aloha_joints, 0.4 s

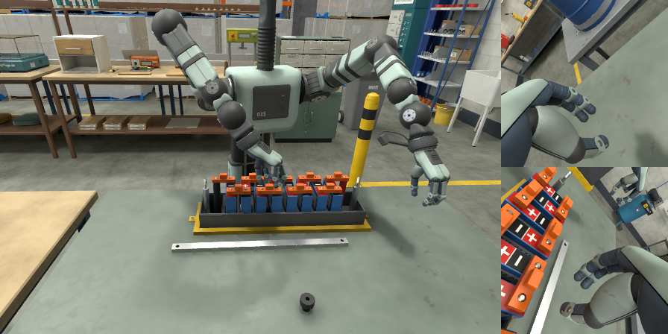R joints 150 27 15 115 -1 -16 -63, 488 -141 177, 6 -1 -100, 54 84 2, 28, tips 12 19 105, 19 59 105, 5 59 105, -8 33 55. L joints 129 16 29 77 30 -13 -22, 663 195 179, 1 0 -100, -100 0 -1, 28, tips 12 -19 104, 20 -59 106, 5 -59 105, -9 -33 55. Torso joints 786. Base. Camera 1094 -395 572, -84 28 -47, 31 95 2
[2.247, 0.277, 0.512, 1.337, 0.528, -0.223, -0.391, 0.34, 0.012, -0.019, 0.104, 0.020, -0.059, 0.106, 0.005, -0.059, 0.105, -0.009, -0.033, 0.055, 2.614, 0.472, 0.269, 2.016, -0.025, -0.277, -1.105, 0.34, 0.012, 0.019, 0.105, 0.019, 0.059, 0.105, 0.005, 0.059, 0.105, -0.008, 0.033, 0.055, 0.786, 0.000, 0.000, 0.000]

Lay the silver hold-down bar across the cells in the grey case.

[2.249, 0.278, 0.512, 1.339, 0.528, -0.222, -0.391, 0.35, 0.012, -0.019, 0.104, 0.020, -0.059, 0.106, 0.005, -0.059, 0.105, -0.009, -0.033, 0.055, 2.350, 0.429, 0.253, 1.681, -0.237, -0.723, -1.537, 0.34, 0.013, 0.019, 0.105, 0.019, 0.059, 0.105, 0.005, 0.059, 0.105, -0.008, 0.033, 0.055, 0.786, 0.000, 0.000, 0.000]
